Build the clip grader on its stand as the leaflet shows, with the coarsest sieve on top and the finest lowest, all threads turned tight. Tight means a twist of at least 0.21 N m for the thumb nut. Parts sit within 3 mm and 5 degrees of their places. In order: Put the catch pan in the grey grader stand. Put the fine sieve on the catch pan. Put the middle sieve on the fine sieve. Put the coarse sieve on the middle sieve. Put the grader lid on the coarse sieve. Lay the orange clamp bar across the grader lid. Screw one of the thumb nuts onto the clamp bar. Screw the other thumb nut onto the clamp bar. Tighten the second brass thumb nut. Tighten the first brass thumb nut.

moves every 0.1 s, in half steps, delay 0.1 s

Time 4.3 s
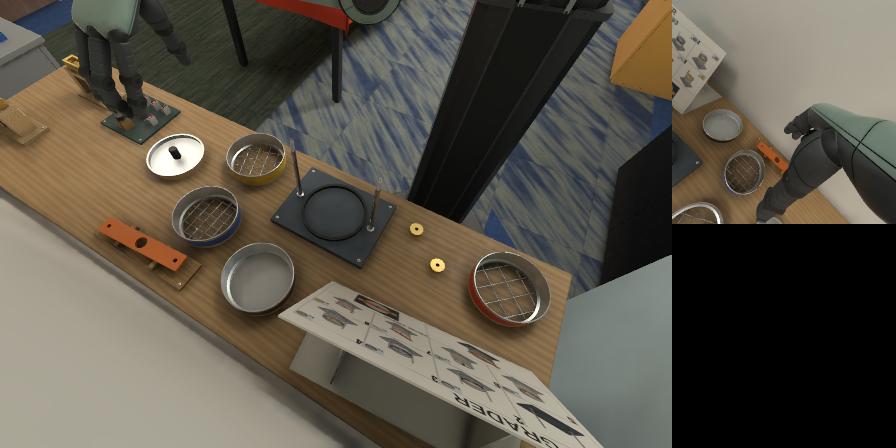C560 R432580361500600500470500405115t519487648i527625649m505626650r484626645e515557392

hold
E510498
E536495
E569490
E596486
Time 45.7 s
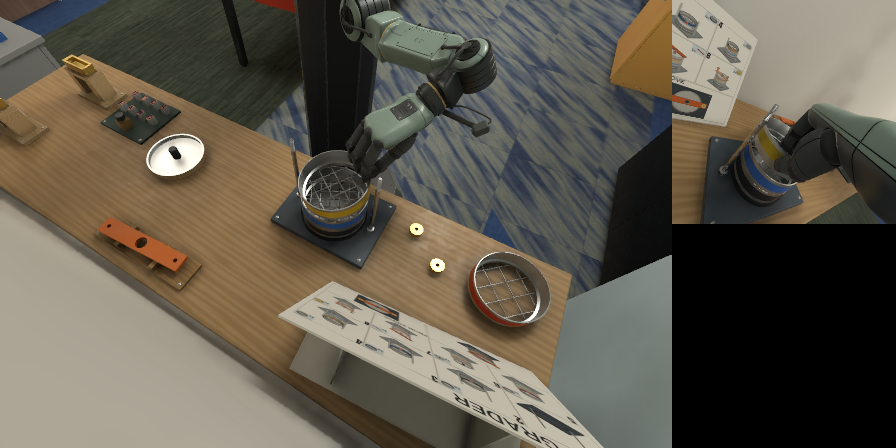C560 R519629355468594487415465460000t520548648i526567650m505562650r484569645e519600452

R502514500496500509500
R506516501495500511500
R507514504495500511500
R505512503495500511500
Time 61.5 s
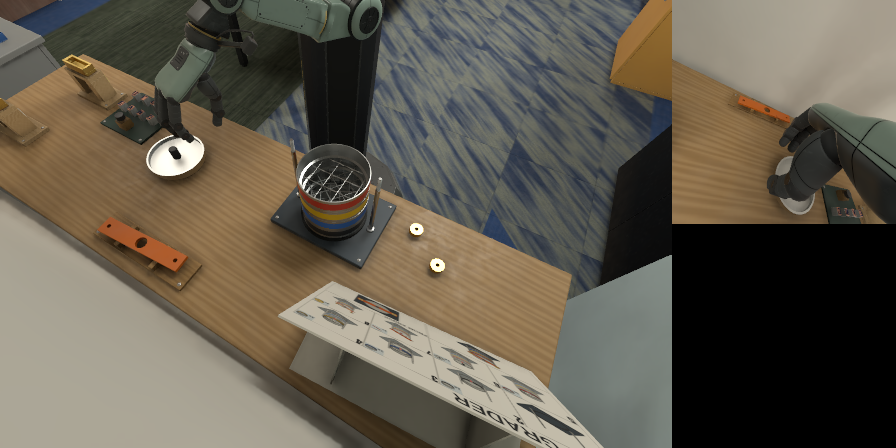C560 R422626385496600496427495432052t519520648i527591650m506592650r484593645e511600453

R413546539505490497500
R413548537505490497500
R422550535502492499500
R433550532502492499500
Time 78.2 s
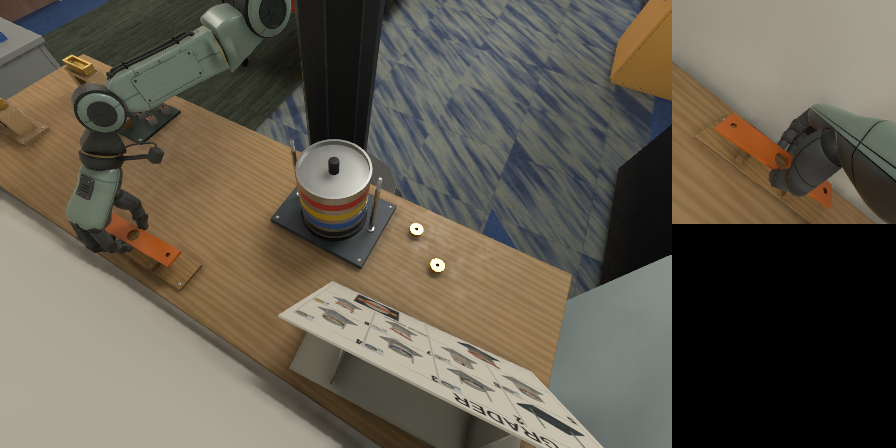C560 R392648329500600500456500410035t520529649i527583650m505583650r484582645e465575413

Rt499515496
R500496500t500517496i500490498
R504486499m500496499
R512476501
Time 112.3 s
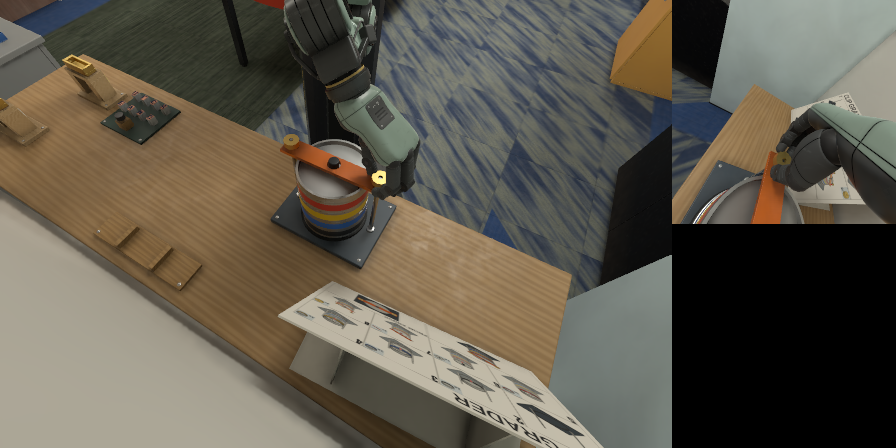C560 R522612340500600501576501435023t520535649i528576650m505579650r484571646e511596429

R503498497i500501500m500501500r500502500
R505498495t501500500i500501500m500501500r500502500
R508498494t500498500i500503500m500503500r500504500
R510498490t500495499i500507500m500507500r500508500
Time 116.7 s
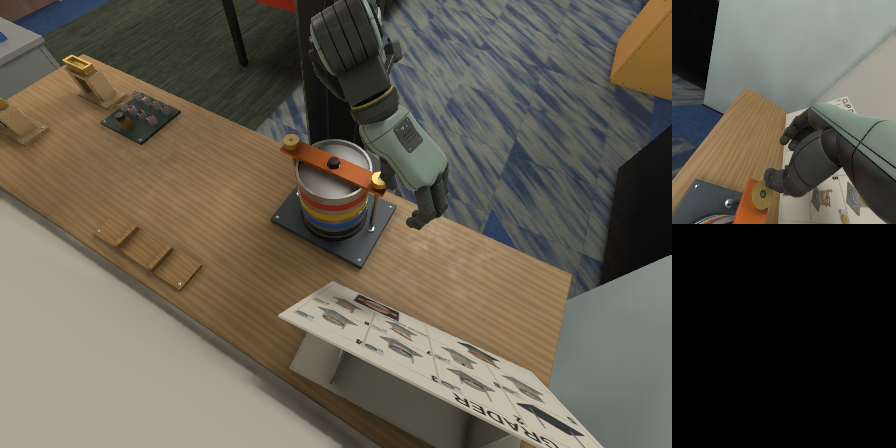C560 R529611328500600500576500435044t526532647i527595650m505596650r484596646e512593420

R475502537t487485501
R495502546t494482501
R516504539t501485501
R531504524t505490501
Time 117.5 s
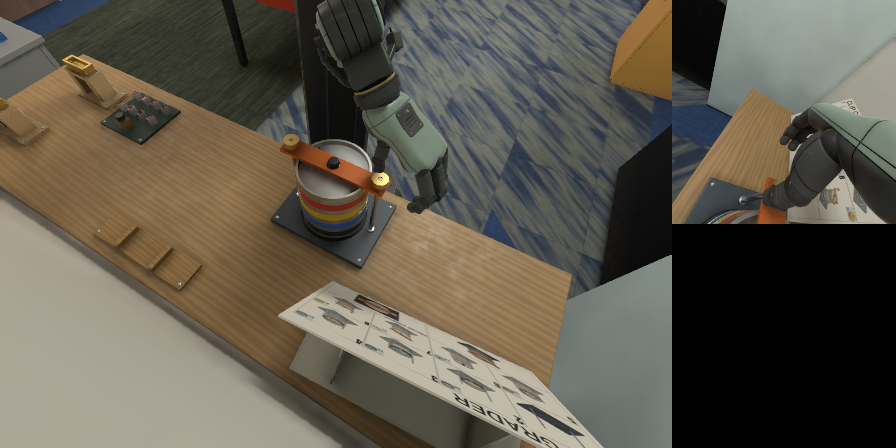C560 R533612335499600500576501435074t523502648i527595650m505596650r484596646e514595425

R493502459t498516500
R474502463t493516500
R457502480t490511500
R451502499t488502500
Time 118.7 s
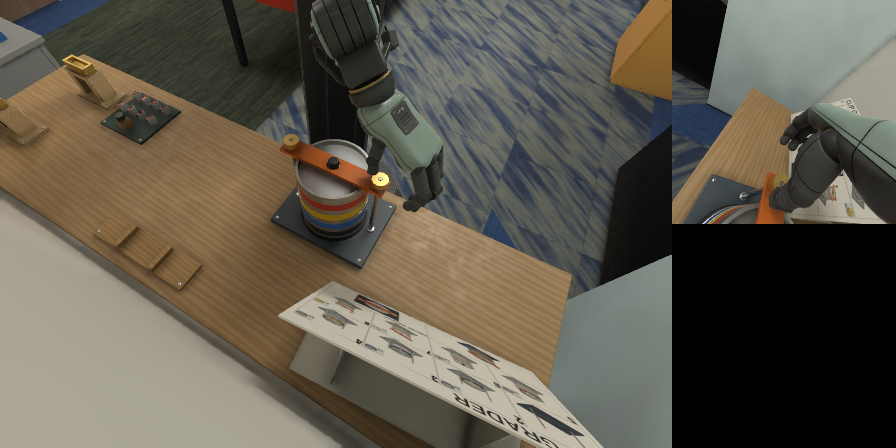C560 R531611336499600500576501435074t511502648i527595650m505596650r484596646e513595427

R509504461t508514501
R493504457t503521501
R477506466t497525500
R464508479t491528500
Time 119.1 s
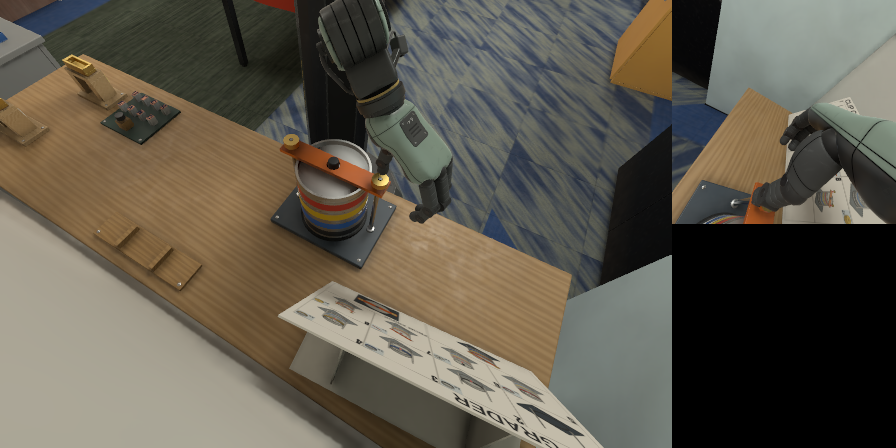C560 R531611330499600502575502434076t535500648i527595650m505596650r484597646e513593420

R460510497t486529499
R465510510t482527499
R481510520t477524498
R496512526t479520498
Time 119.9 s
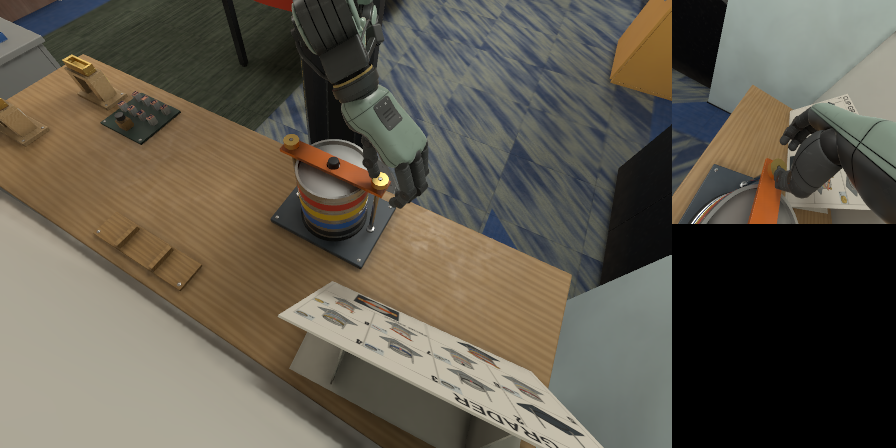C560 R524611339499600500576501435040t513537645i527595650m505596650r484597646e511596428

R488518509t498488502
R491516504t498481504
Rt499475504
Rt501470505
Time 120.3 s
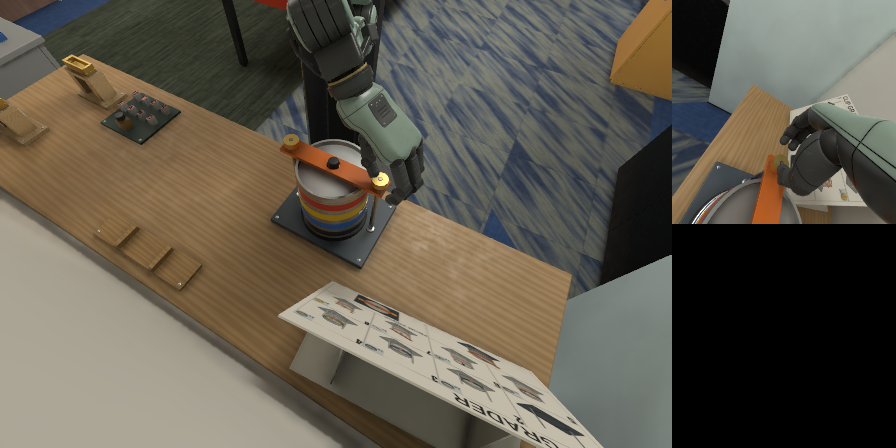C560 R523611339499600499576500435037t513539644i527595650m505596650r484597646e511596429

Rt502466504
Rt506487501
Rt506502500
R507498496t504507500
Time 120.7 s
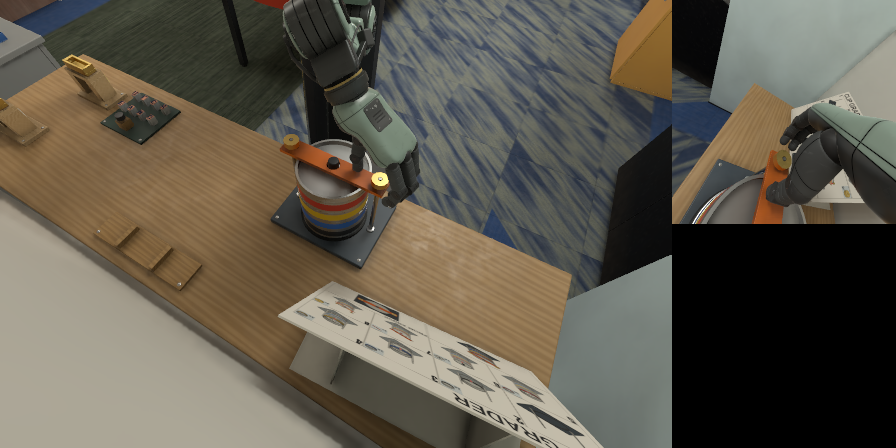C560 R522613340500600500576500435067t517509649i527595650m505596650r484597646e511596430

R513496489t502506500
R514496485
R516498485
R528498492
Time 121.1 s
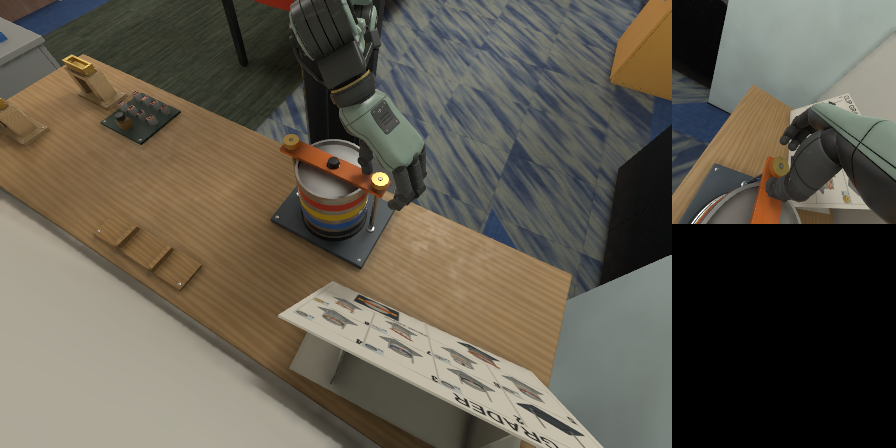C560 R525612337500600500576500435060t519516649i527595650m505596650r484597646e511596428

R542498497
R543498490
R534500475t499506500
R515500460t498509499
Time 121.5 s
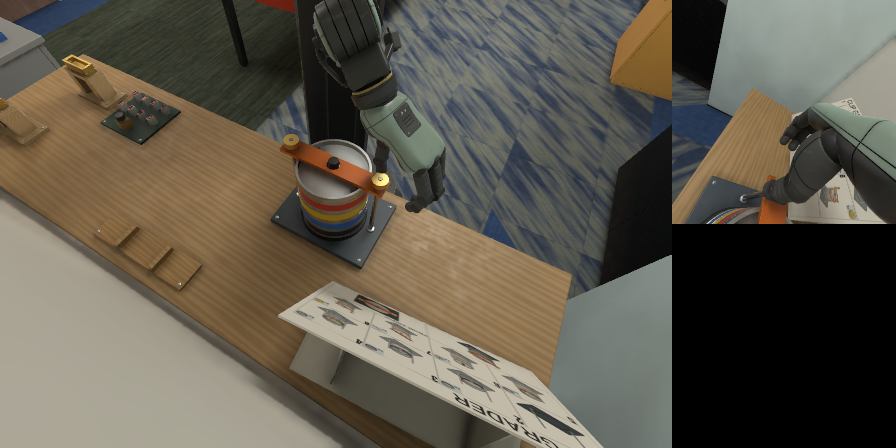C560 R533612336500600500576500435066t522510649i527595650m505596650r484597646e513595427

R494500455t496510499
R474500463t491510499
R456498476t489507500
R451500497t486499500
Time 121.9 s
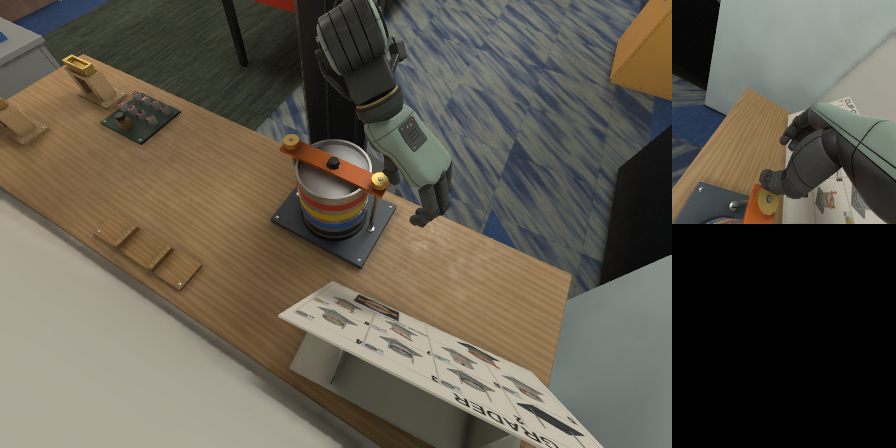C560 R531612329500600501575500434048t533528647i527595650m505596650r484597646e512593421

R455500516t483491501
R473502535t485483501
R486502544t484473503
R482502543t486464504
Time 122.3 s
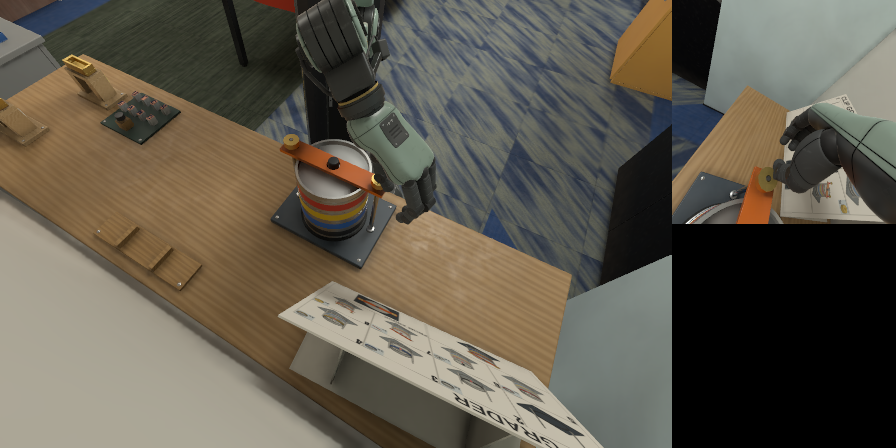C560 R528612333500600499576499435030t516547643i527595650m505596650r484597646e511595425

R471502538t491455504
R465502537t496446505
R462502538t498436504
R465502537t499430505
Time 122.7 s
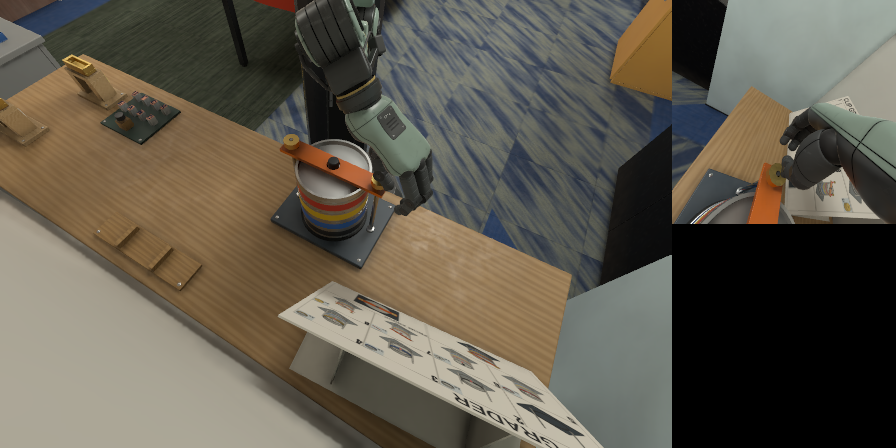C560 R526613336501600498577498436020t512556639i527595650m505596650r484597646e511596428

hold
Rt505430506
R466502531t510431507
hold
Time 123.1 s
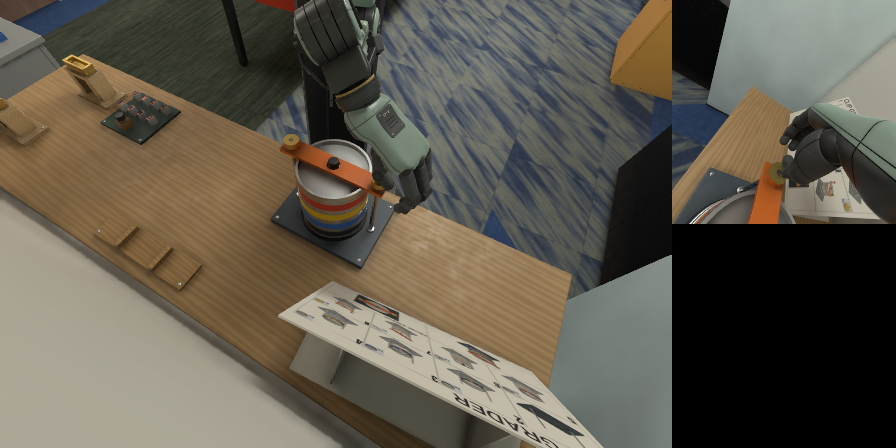C560 R526613336501600498577498436020t512557639i527595650m505596650r484597646e511596428

R475502527t512432507
R485504521t515430506
R492504519t519432505
R498504516t520433504
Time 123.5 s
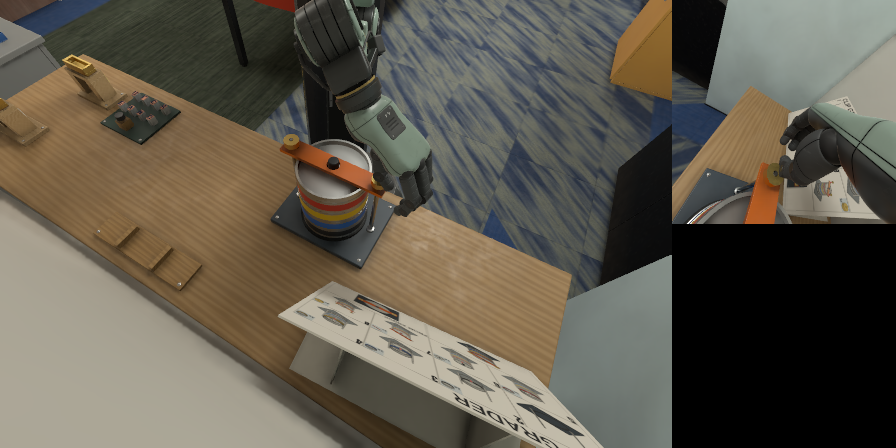C560 R527612334500600498577498436025t516551643i527595650m505596650r484597646e511595427

R500500516
R497498522t519440501
R492492527t515442499
R487484532t514444498
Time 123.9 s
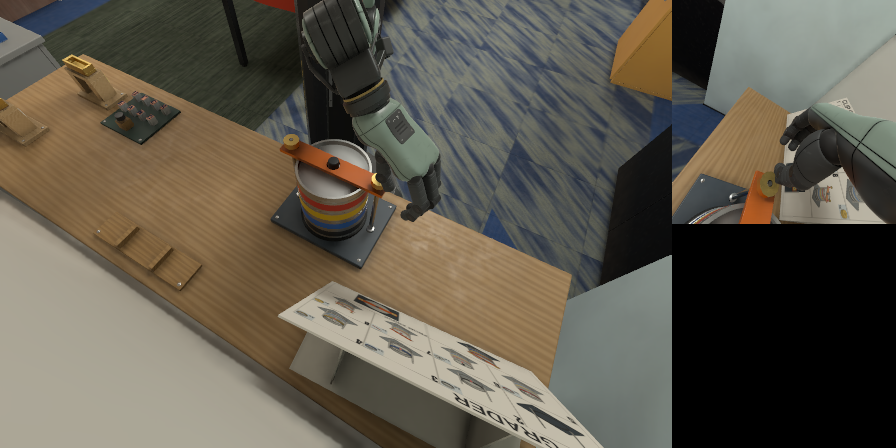C560 R529611332500600498577498436037t517539647i527595650m505596650r484597646e512595425

R479480536t515446498
R474476541t514448498
R471490538t507462496
R478494517t495510501
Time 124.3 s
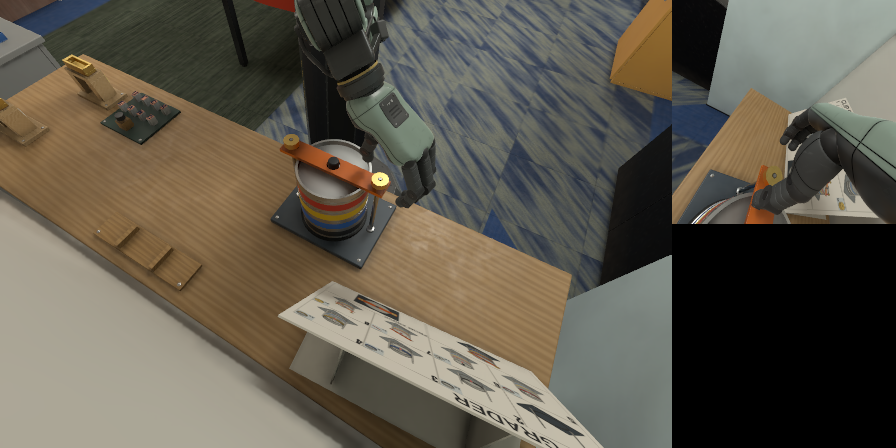C560 R526608338500600499576499435085t530491646i527595650m505596650r484597646e511595425

R484502507t491524503
R488504506t492522502
R492500508t496513500
Rt497506500
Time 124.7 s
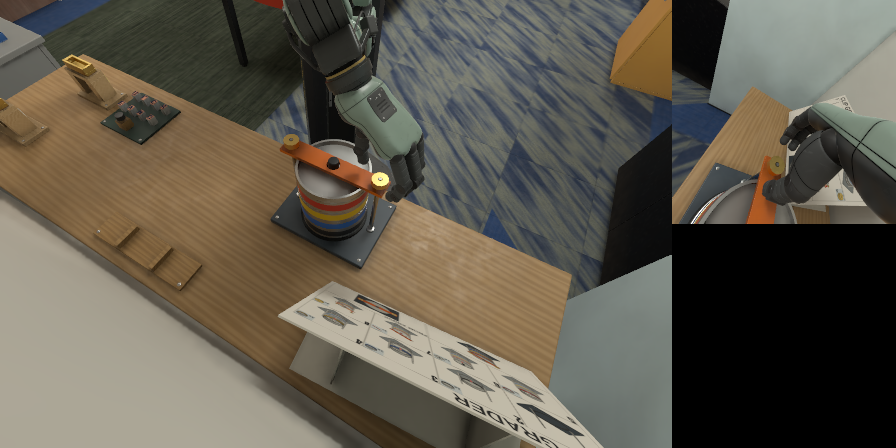C560 R522608339500600500576500435064t521513649i527595650m505596650r484597646e510595427

hold
R500500498t499501500
hold
hold
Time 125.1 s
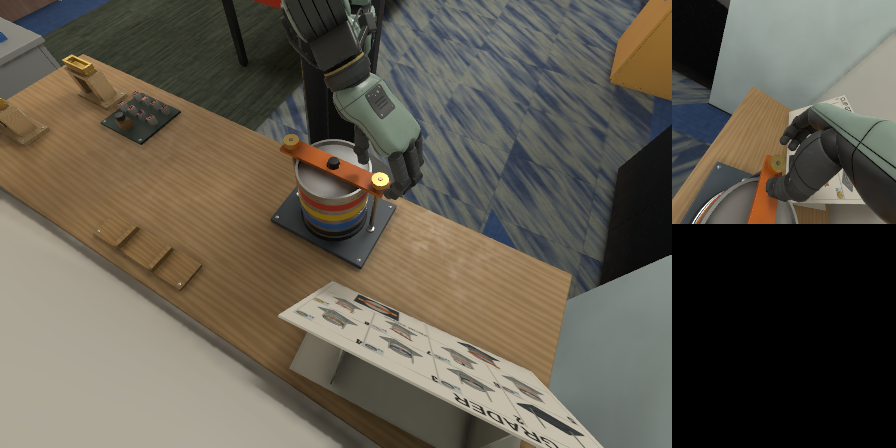C560 R522608340500600500576500435060t519516649i527595650m505596650r484597646e510595428

R500510502t500503500i500497500m500497500r500496500
R498520501t500505500i500495500m500495500r500495500
R500524500m500495500r500495500
R500524498t500504500i500495500m500495500r500495500
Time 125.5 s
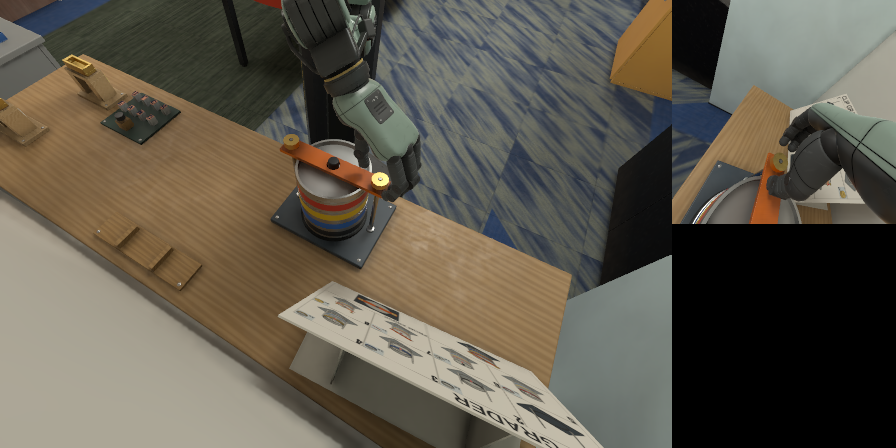C560 R522611340500600500576500435051t519521649i527591650m505591650r484592646e511596429

R500514500t500504500i500496500m500495500r500495500
Ri500496500m500495500r500495500
Rt500504500i500496500m500495500r500495500
Rt500504500i500496500m500495500r500495500
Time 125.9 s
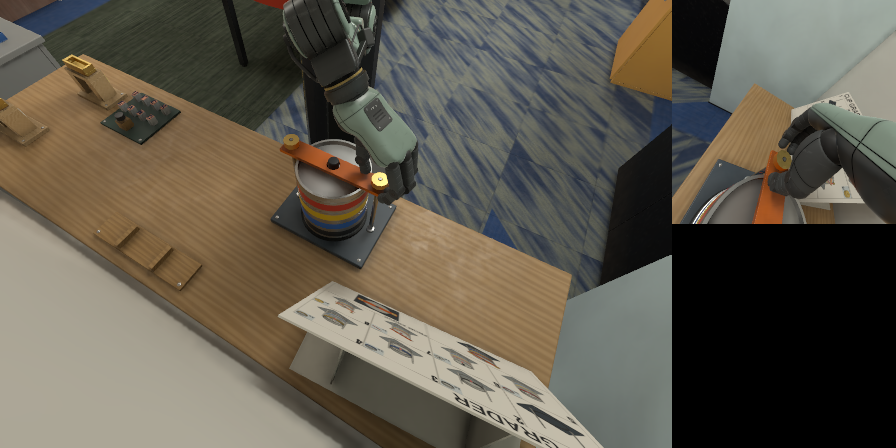C560 R522613340500600500576500435041t520525649i527586650m505585650r484585646e511596430

Rt500504500i500496500m500495500r500495500
Rt500504500i500496500m500495500r500495500
Rt500504500i500496500m500495500r500495500
Rt500504500i500496500m500501500r500494500
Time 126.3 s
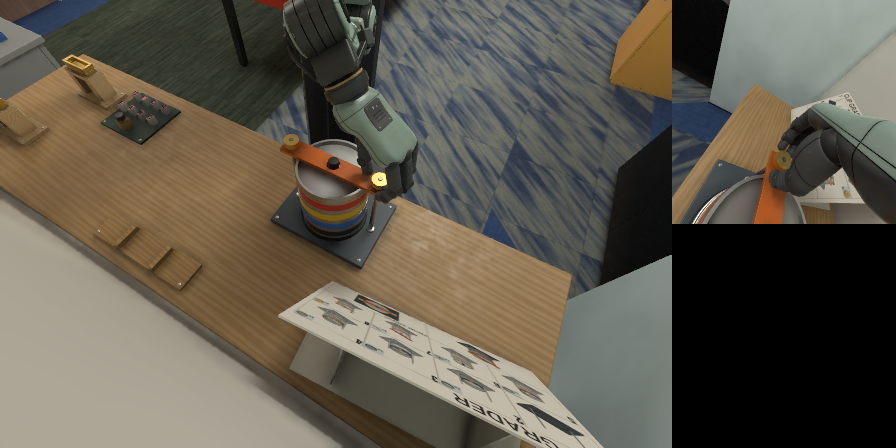C560 R522613340500600500576500435032t520530649i527580650m505580650r484579646e511596430

Rt500504500i500496500r500494500
Rt500505500i500495500r500494500
Rt500505500i500501500r500494500
Rt500505500i500501500r500494500
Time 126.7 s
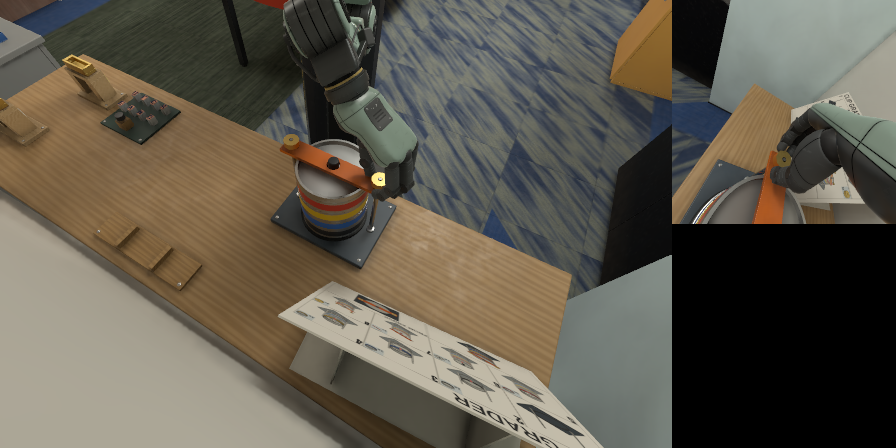C560 R522613340500600500576500435026t520535649i527579650m505582650r484571646e511596430

Rt499501500r500494500
R500500500t500507498i500492498m500497499r500505500
Rt501513496i500488497m500495498
hold
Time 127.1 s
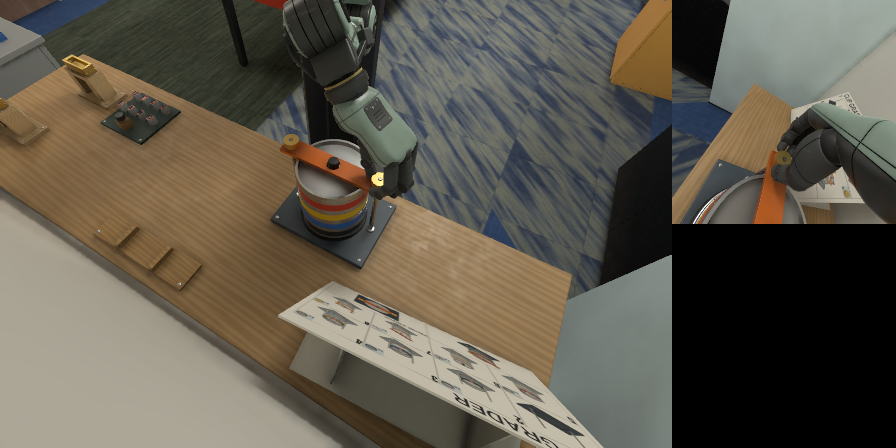C560 R522613340500600500576500435023t520537648i527578650m505581650r484570646e511596430

R500500498500510500500t501515495i500489497m500495498
R499500498500520500500t502518494i499488496m500494498
R497500497500532500500t502522493i499487496
R497500495500542500500t503524491i499485495m501493498
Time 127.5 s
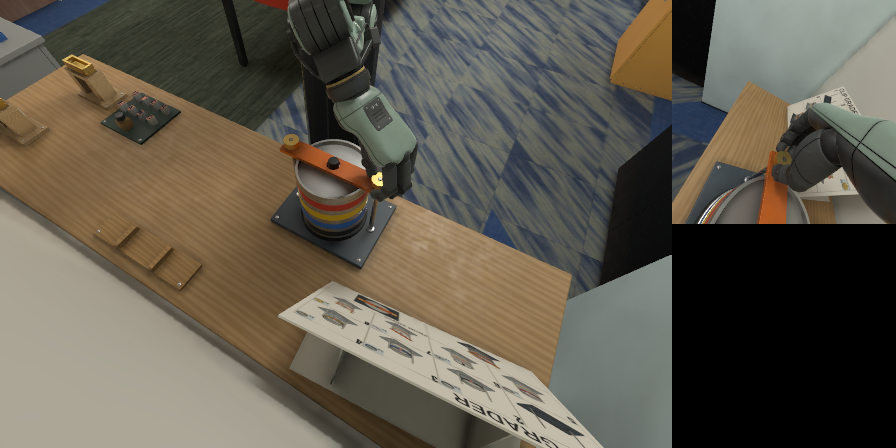C560 R522613340500600500566500425021t518538648i528576650m505580649r484574646e512597433

R497500495498548500500t505527490i499483495m501492498
R497500495498548500500t507528489i498483494
R495500495500548502500
R495500495500548502500t508528490m500491497
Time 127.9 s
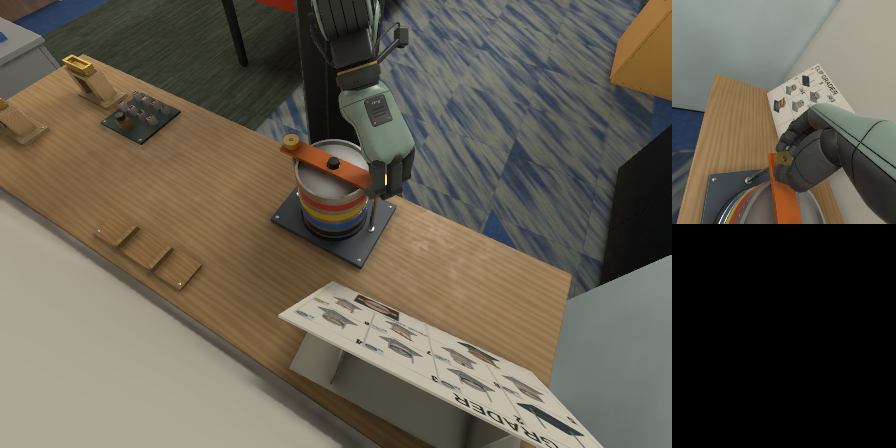C560 R523613340501600500536500407020t517538648i528576650m505580650r484574646e514598440

R495500495500548502500
R495500497500548500500
R495500497500548500500t510529489
R493500496500548502500
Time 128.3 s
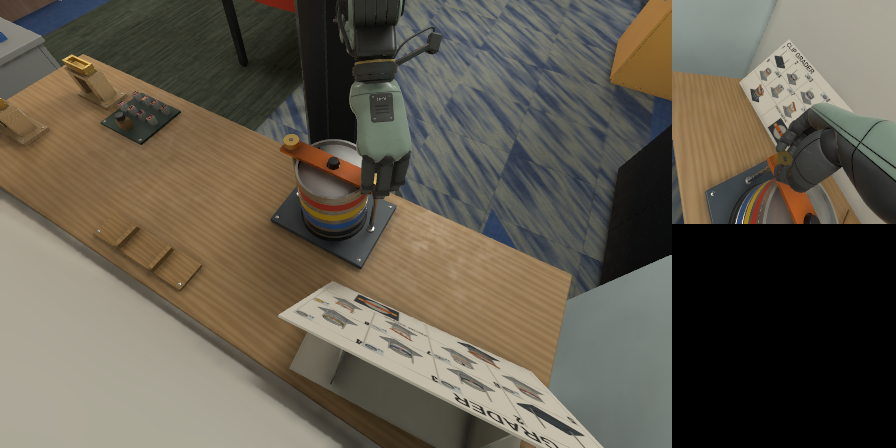C560 R523613340501600500506500400020t516538648i528576650m505580649r484574646e516599443

R493500496500550502500
R492500498500550502500
R492500498500550502500
R492500498500550500500t513529489
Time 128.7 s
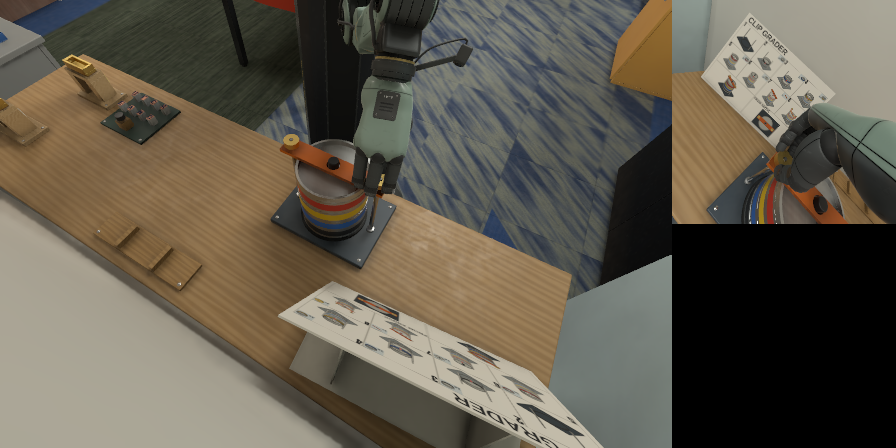C560 R523613339500600500471500404020t515538648i528576649m505580649r484574646e518599444

R492500500502550500500
R492500500502550500500
R492500500501550502500
R489500502501548502500t517529489
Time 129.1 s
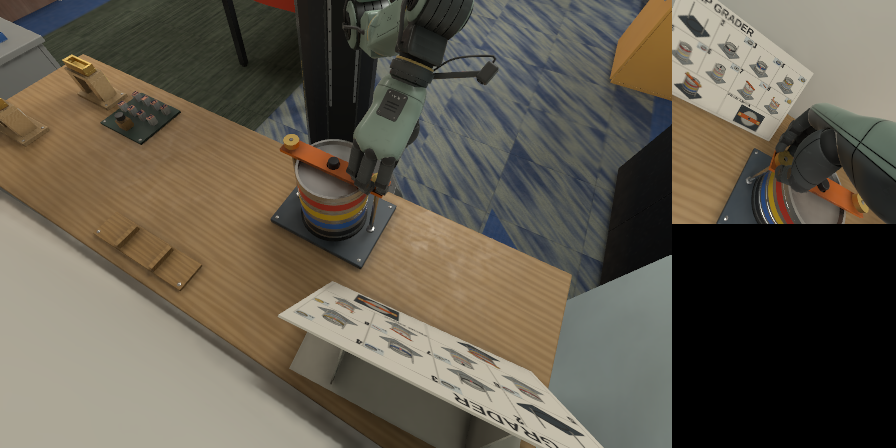C560 R524613339501600499439500420018t520540647i529574649m505581650r484574646e520598440

R488498506502540500500t504525490i498485495m501488496r500498500
R487498511502530500500t493517493m501490497
R488498516502518500500t491510496i499488496m501490497r500498500
Rt491510496r500498500
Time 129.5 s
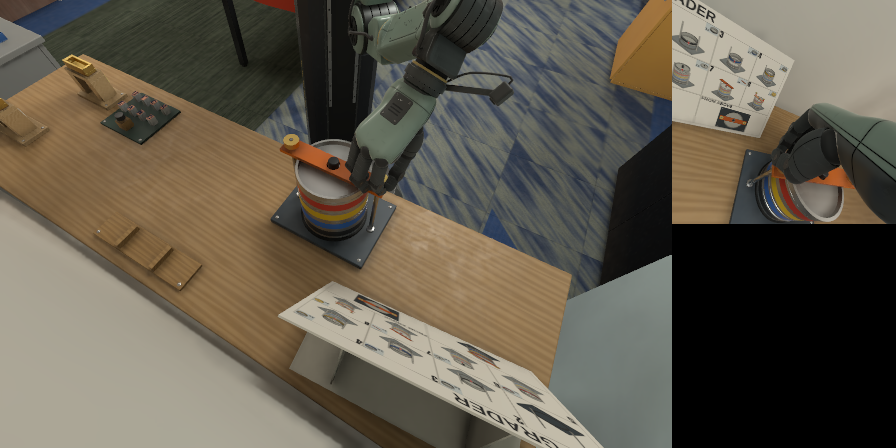C560 R523613337501600499421500439000t532557642i527569648m505578649r484572646e523597433

R494500517t491511495i499487495m500490497
Rt491512495i499486495r500498500
Rt495510496
Rt493500500i500495498m500496498r500505500
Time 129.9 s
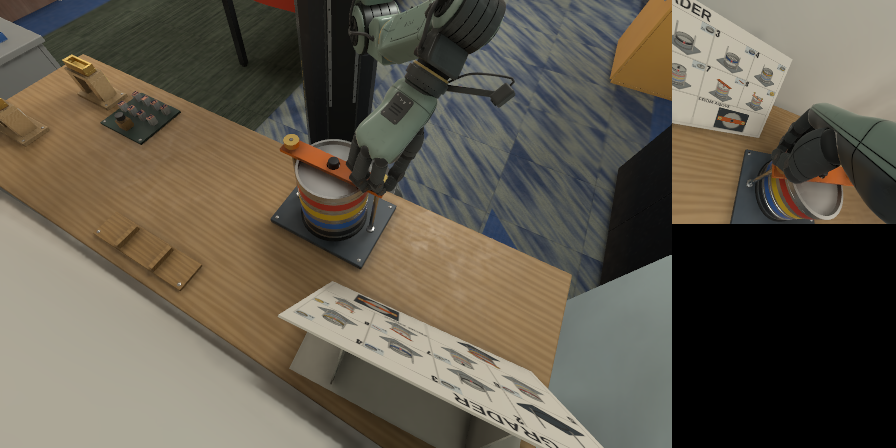C560 R524613337500600499421500439000t532557643i527569649m505578650r484570646e523597433

Rt489479505i500510501m500506500r500510500
Rt487466506i500518501m500513500r500515500
Rt486463506i500517501m500513500
Rt485460505i500513500r500511500
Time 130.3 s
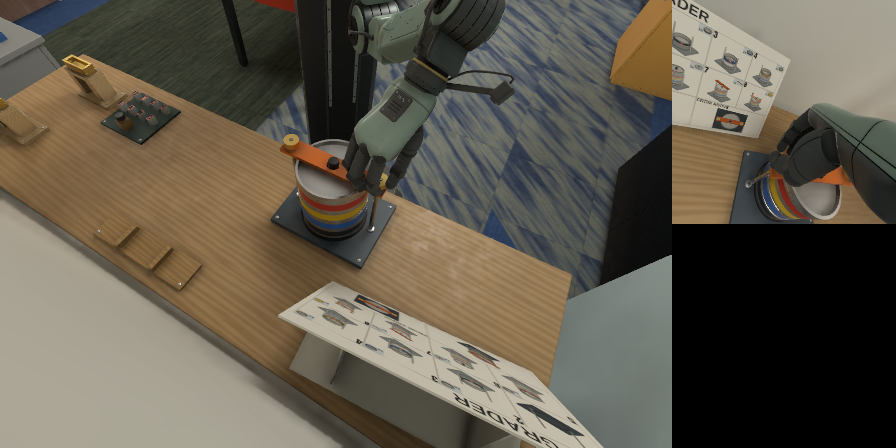C560 R523612338500600499420500440026t529539647i527583650m505587650r484583646e523597432

Rt493483500i500506500r500508500
Rt499498500
Rt501505500
hold
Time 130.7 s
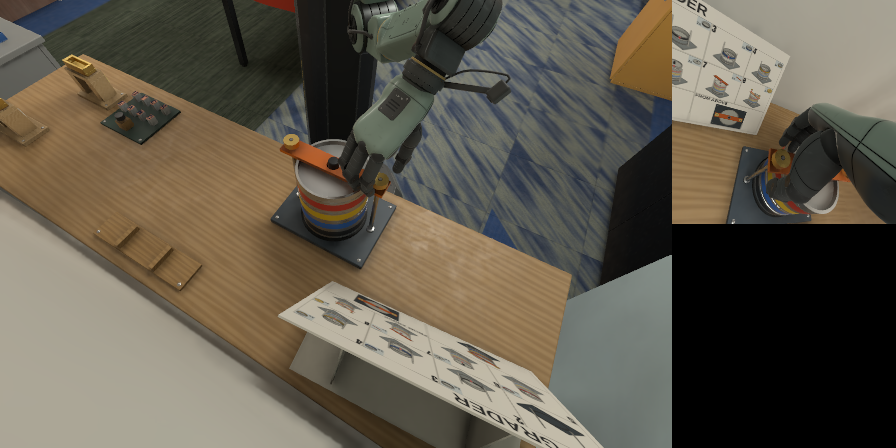C560 R523613339500600500420500440055t519518648i527591650m505592650r484592646e523597433

Rt501503500
hold
hold
R501500496500472500500t500501500i500499500m500499500r500498500
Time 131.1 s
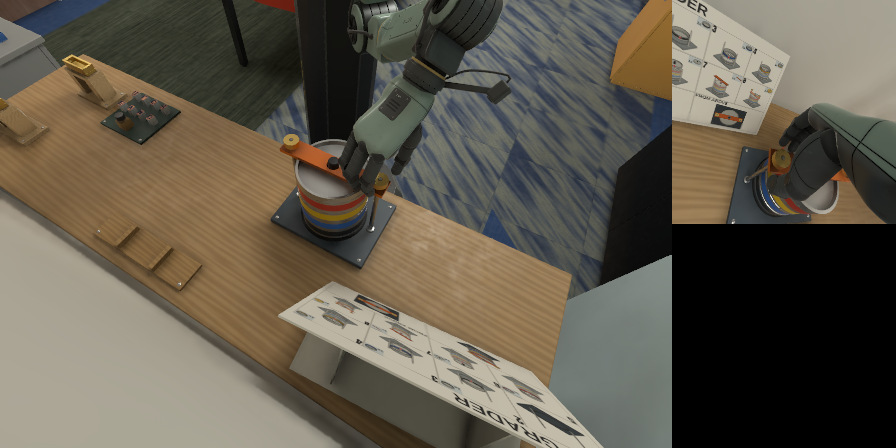C560 R523613339500600500420500440052t519520648i527591650m505592650r484592646e523597433

R503500497500442500500i500500501m501500500r500497500
R500500502500434500500t500507500i500496500m500498500
R499498504498432500500t500501500i500499500m500499500
R499500504498432500500t500502500i500497499m500499500
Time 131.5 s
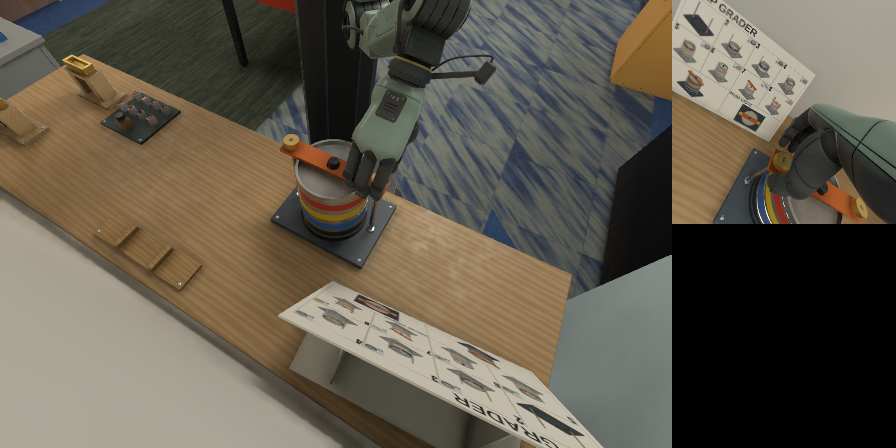C560 R523613339500600501451500413047t519524648i527589650m505591650r484590646e520598439

R500500502500432500500t501509499i500494499m500497500
R498500501500432500500t500501500i500499500m500500501
R497500503498438500500t500498500i500502500m500499500
R497500503499462498500i500503501
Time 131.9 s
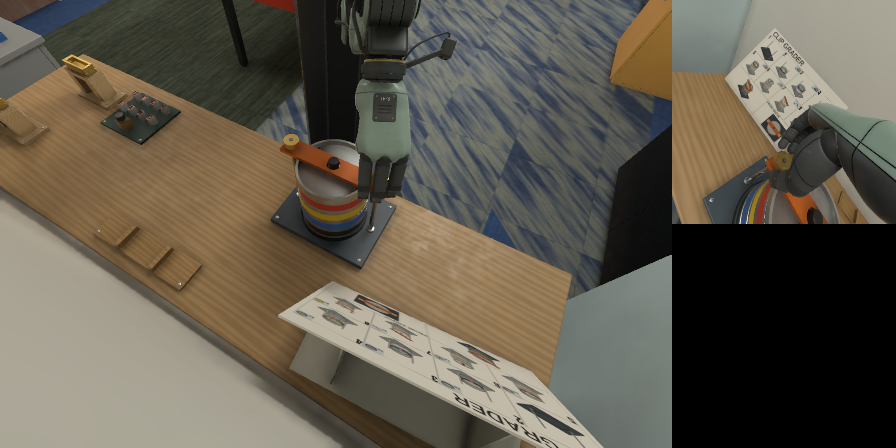C560 R523613339499600500502500400041t520527648i527586649m505590650r484590646e517599443

hold
hold
hold
Rt500503500i500496499m500497500r500496499
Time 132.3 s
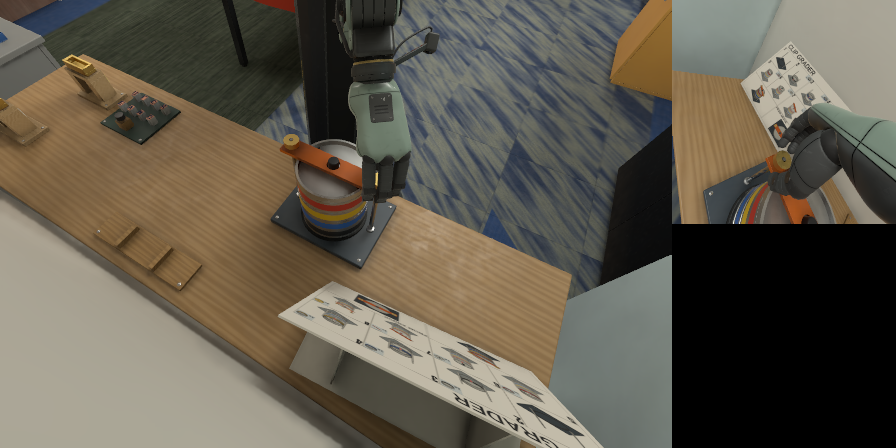C560 R523613339500600500512500401045t520524648i527588650m505589650r484590646e516599443

Rt500504500i500494499m500495500r500494499
Rt500504500i500495500
Rt500503500i500496500m500495500r500496500
Rt500503500i500496500m500495500r500496500
